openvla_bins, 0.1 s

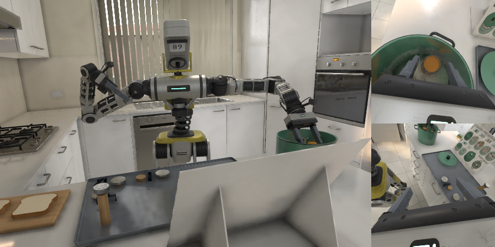R -286 -127 1107, 79 58 -18, -9 -17 -98, 110. L 478 73 936, 19 88 -44, -97 9 -22, 68. Base. Camera 430, -4 -97 -23

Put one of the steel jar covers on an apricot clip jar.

128 128 128 128 128 128 255 119 116 126 128 133 129 158 128 128 128
